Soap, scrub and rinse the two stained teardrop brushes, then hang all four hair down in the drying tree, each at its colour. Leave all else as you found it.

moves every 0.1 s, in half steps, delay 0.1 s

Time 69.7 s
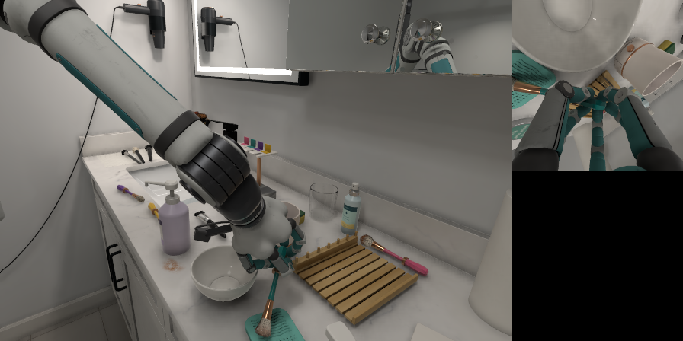C520 R513579352540580545573442538022t500478645i514495646m511516644r491512646l480496645e406471341

R532500462t499509496i486509491m496496497r511492493l514492495
R532498484t499509496
R523498516t499509496i485509490m495494496r512490492l515492494
R509498540t499509496i486508490m496494496r512491492
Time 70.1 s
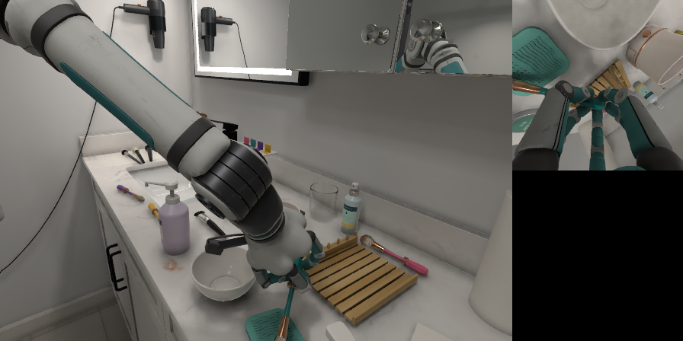C520 R520579348540580545573443538023t500478645i514496646m511517644r490513646l479496645e410476339

R492496554t499509495l514492494
R475496552t499509495i485509489m495494496r512490491l515492493
R464498538t499511494i483509488m494492495r513488490l518491492
R464498516t499512494i481510487m492491494r514487489l519492491
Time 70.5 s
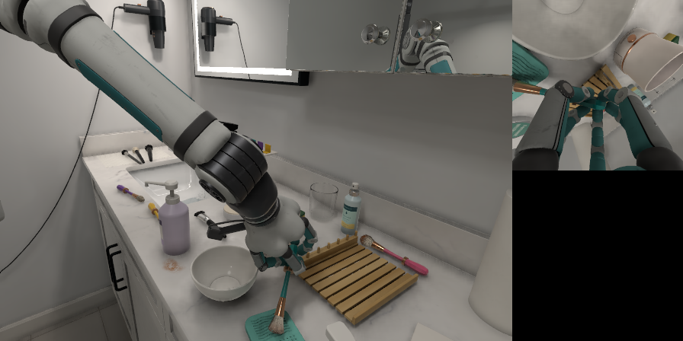C520 R516579358540580545573442538023t500478645i514496646m511516644r491512646l480496645e407471344

R473500487t499513493i480510486m492490493r514486488l520492490
R489500463t499513494l520491491
R507500448t499512495i482510488m493492495r513488490l519491492
R521498448t499508496i486509491m496496497r511491493l514492495
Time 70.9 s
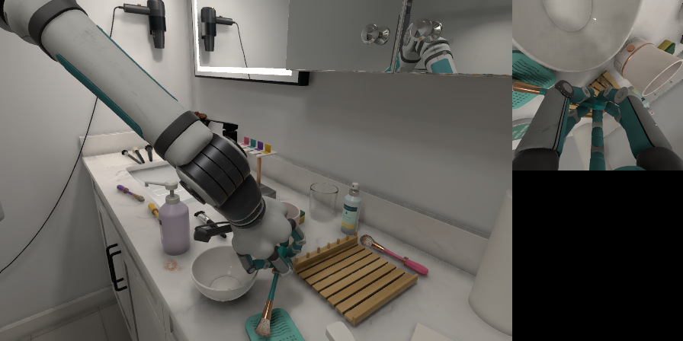C520 R514579352540580545573442538022t500478645i514496646m511516644r490512646l480496645e406471341

R529498463t499509496i485509490m496495497r512491492l515492494
R531498486t499509496i486508491l514492495
R524498514t499509495i485508489m496494496r512490491l516492493
R510498538t499509496i486508491m496495497r511491492l514492494
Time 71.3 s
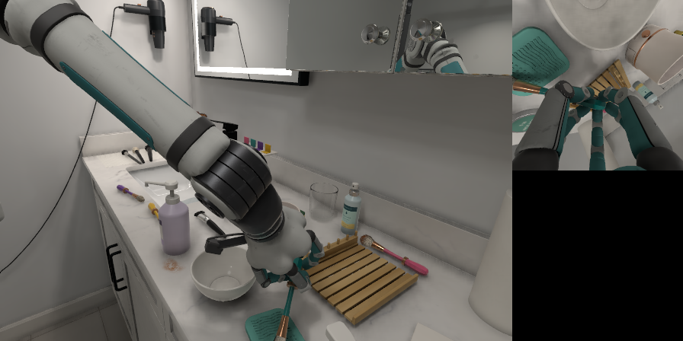C520 R520579348540580545573443538023t500478645i514496646m511517644r490512646l479496645e410476339

R492498554t499509496
R480498550t499509496
R484498528t499510495i484509489m495493496r512489491l517491493
R494498508t499512494i482509487m494492494r513488489l519492492
